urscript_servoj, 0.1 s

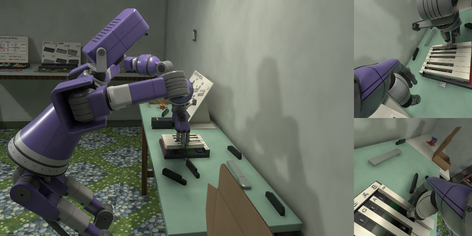R joints 137 7 -113 94 -81 100 -9, 470 -28 885, 0 8 -100, 2 -100 -8, 8, tips 15 36 125, 24 60 125, 6 59 125, -10 43 56. L joints 148 72 -111 114 99 -54 1, 499 234 972, 0 0 -100, -76 65 0, 26, tips 15 -26 124, 24 -67 125, 6 -68 126, -10 -40 66. Torso joints 353. Base. Camera 191 -1229 1415, 19 93 -32, 98 -18 5
servoj([2.3896, 0.1165, -1.9747, 1.6413, -1.4119, 1.7533, -0.1625]) # right
rq_move(234) # right
set_thumb([0.015, 0.036, 0.125]) # right
set_index([0.024, 0.060, 0.125]) # right
set_middle([0.006, 0.059, 0.125]) # right
set_ring([-0.010, 0.043, 0.056]) # right
servoj([2.5768, 1.2582, -1.9316, 1.9975, 1.7205, -0.9345, 0.0124]) # left
rq_move(185) # left
set_thumb([0.015, -0.026, 0.124]) # left
set_index([0.024, -0.067, 0.125]) # left
set_middle([0.006, -0.068, 0.126]) # left
set_ring([-0.010, -0.040, 0.066]) # left
set_torso([0.353])
set_base([0.000, 0.000, 0.0000])

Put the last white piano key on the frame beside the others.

servoj([2.3849, 0.1114, -1.9759, 1.6358, -1.4137, 1.7517, -0.1618]) # right
rq_move(255) # right
set_thumb([0.016, 0.049, 0.121]) # right
set_index([0.023, 0.055, 0.124]) # right
set_middle([0.006, 0.052, 0.122]) # right
set_ring([-0.010, 0.042, 0.057]) # right
rq_move(183) # left
set_thumb([0.015, -0.026, 0.125]) # left
